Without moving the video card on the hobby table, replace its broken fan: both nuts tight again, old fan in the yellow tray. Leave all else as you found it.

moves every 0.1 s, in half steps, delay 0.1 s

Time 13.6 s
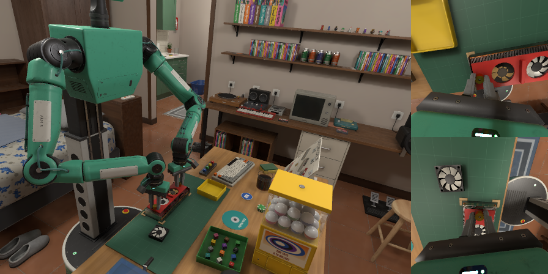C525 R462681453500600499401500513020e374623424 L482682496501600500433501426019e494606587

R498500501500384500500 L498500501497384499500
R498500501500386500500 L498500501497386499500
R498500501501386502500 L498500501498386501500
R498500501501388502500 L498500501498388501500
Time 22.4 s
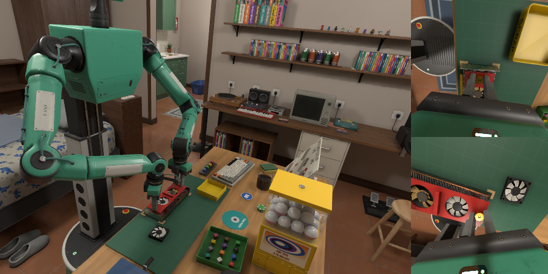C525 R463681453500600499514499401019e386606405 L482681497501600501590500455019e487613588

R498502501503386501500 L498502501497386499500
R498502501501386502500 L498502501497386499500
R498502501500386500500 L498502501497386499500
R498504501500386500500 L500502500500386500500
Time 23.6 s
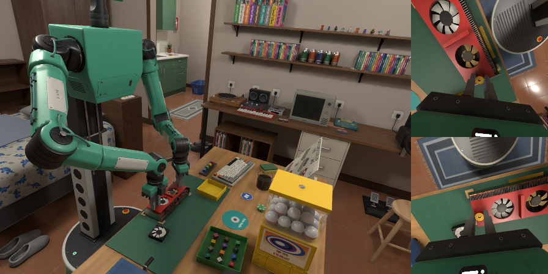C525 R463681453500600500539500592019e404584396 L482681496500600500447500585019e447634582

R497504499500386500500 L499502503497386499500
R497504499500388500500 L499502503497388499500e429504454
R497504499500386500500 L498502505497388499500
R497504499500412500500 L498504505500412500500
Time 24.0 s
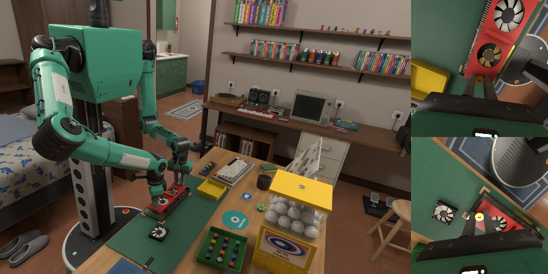C525 R463680453500600500456500590019e411577395 L482681496500600500401500514019e430636573

R497504499498458501500 L498504505500458500500
hold
hold
R497504499498500501511 L497504504502502499511
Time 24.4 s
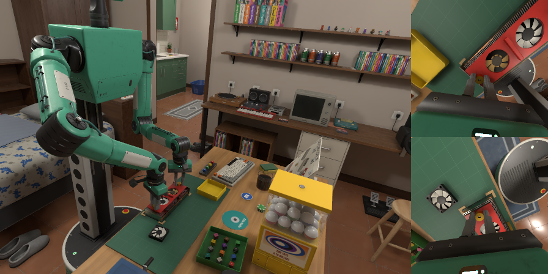C525 R463680453500600500431500573019e414573396 L482681496500600499401500485019e422636567

hold
hold
hold
L500500500
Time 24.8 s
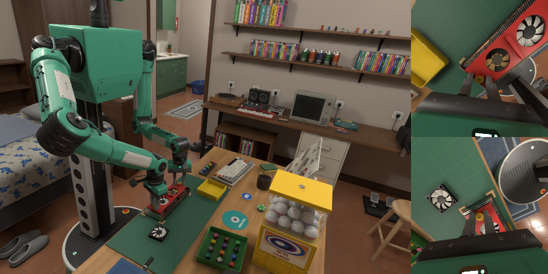C525 R463680453500600500431500572019e414573396 L482681497501600500401501485030e422636568

hold
R499502503500510500500 L500500500500508500500
R498500505500550500500 L500500500500548500500e538504525
R498500505498590501500 L499500503500590500500
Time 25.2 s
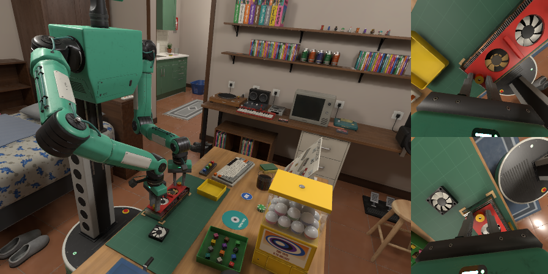C525 R462681453499600500437500578030e413574396 L482681496501600500400501492030e423636568

R499502503497610499500 L500502504500610500500e578500551
R501502502497614499500 L499502503501614502500
R499502503499614498500 L499502503501616502500
R499500503499614498500 L498500501501616502500e585484538
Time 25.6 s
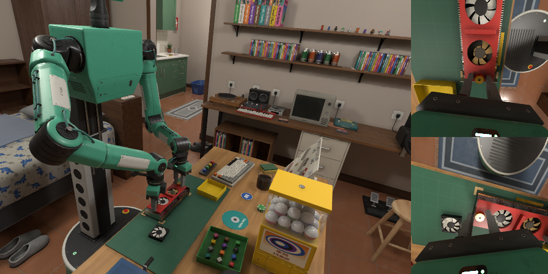C525 R462681453499600499514501599030e408580396 L482681496501600500426500567030e437636578

R498500501500616500500 L498500501501616502500
R498502501500614500500 L499502503501614502500
R498502501497614499500 L499502503500614500500
R499502503497614499500 L498500501500614500500e579466520
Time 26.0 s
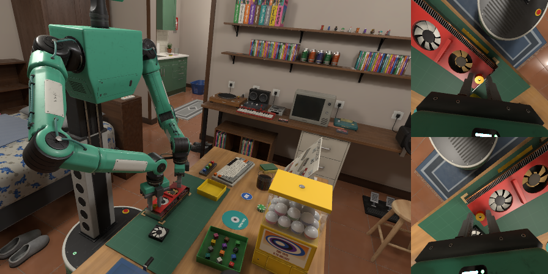C525 R462681453499600500584501554030e401587396 L482681496501600501503499600030e454632585

R499502503499614498500 L498500501501614502500
R501502502499614498500 L501502502501614502500
R499500503499614498500 L500502500501612502500
R499500503497614499500e479524511 L500500500501614502500
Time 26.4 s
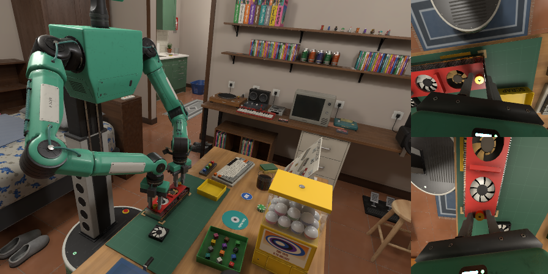C525 R462681453500600500596500470030e395595399 L482681497501600500579499562030e470625589

R498502501498612501500 L498500501500614500500
R501502502500612500500 L499502503500612500500
R499502503499616498500 L499502503503614501500
R498502501497614499500 L498500501503614501500
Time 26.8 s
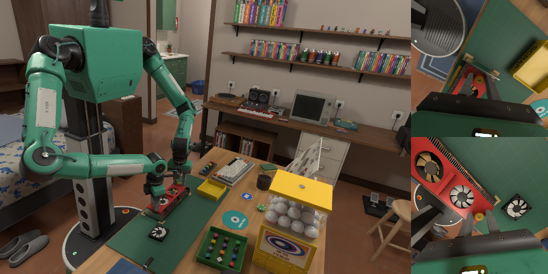C525 R462681453499600500540500408030e389601402 L482681497501600500598499481030e482617589

R498502501497614499500 L498500501500614500500
R498502501497612499500 L498500501500612500500
R499500503499612498500 L498500501501612502500
R499500503499616498500 L500500500501614502500
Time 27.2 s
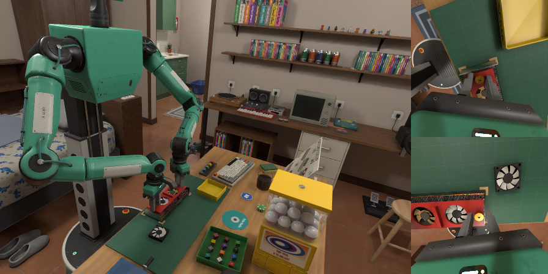C525 R462681453499600499456499410030e384609408 L482681496501600500549500413030e491609588

R498502501498614501500 L500500500500614500500e543452483
R498502501498612501500 L498500501500614500500
R501502502497614499500 L498500501500614500500
R501502502497614499500 L498502501500614500500
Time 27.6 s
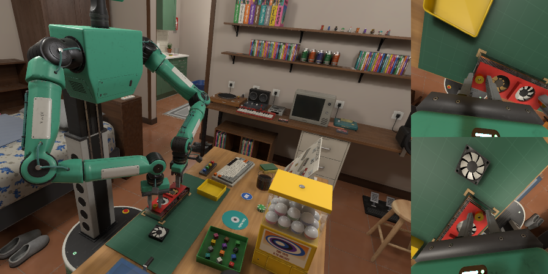C525 R462681453499600499403499475030e378617416 L482681497501600500465500406030e500599584

R498502501500614500500 L498502501502614499500
R498502501499616498500 L498500501502614499500
R498502501497614499500 L498500501500614500500
R499500503498604501500 L498500501501606502500
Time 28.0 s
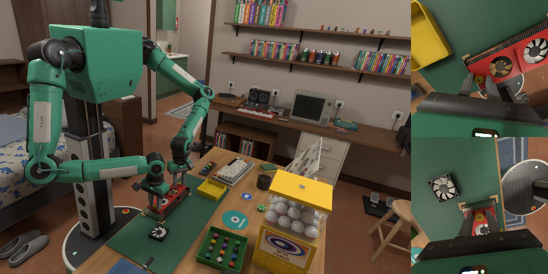C525 R462681453500600500419500558030e373625427 L482681497501600500406501465030e505591579

R499500503498566501500 L500500500501566502500
L500502500500524500500
hold
hold
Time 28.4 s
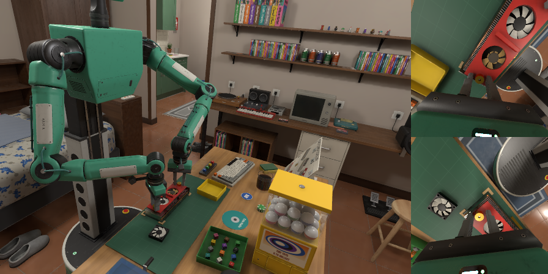C525 R462681453499600499448500585030e371630436 L482681497501600500400501506030e508586576

R498502501500500500470 L498500501500498500470
hold
hold
hold
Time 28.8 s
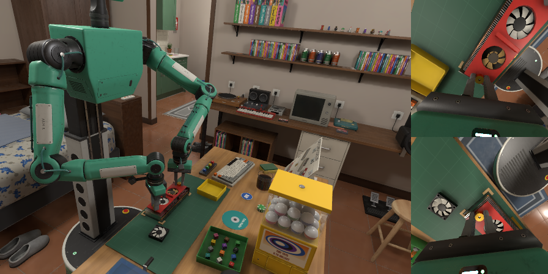C525 R462681453499600499448500585020e371630436 L482681496501600500400501505020e508586576

R500500500500492500500 L498502501500492500500
R501500502500452500500 L498502501500452500500
R501500502502408499500 L498502501500410500500
R501500502502388499500 L498502501498390501500
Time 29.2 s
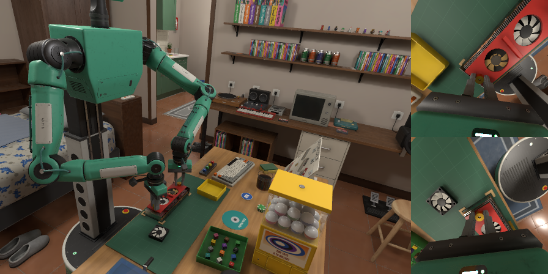C525 R462681453499600499428500570020e372629433 L482681496501600500402501480020e507587577

R499500503502386499500 L498502501498386501500
R499500503502386499500 L498502501498386501500
R499500503500384500500 L498502501498384501500
R498502501500386500500 L498502501497384499500
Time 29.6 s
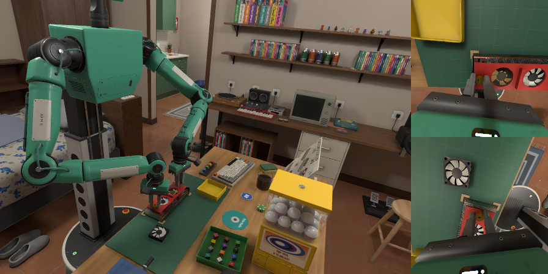C525 R462681453500600499400500491020e376621420 L483681496501600500451501413020e502596582

R498502501501386502500 L498502501497386499500
R498502501501386502500 L498502501498386501500
R498502501501386502500 L497502499498386501500
R496502502500388500500 L497502499498386501500e469532510
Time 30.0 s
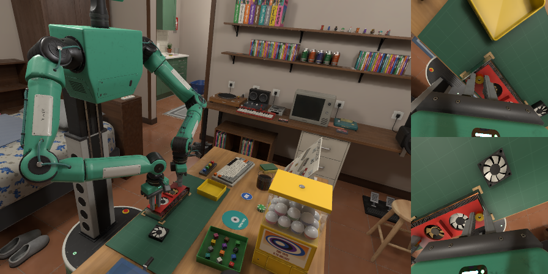C525 R463681453500600499442499418020e382612410 L483681497501600501534500406020e495605586

R496502502500386500500 L497502499497384499500
R496502502501386502500 L499502498497388499500
R496502502501384502500 L499502498497386499500
R498502501501386502500 L499502498497386499500
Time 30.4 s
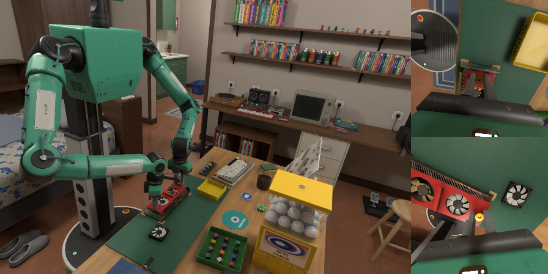C525 R463681453500600499525499403020e387604404 L482681497500600501594500465020e487613588

R497502499501388502500 L499502498497386499500
R497502499501388502500 L499502498497386499500
R497502499501386502500 L499502498497388499500
R497502499501384502500 L499502498497386499500
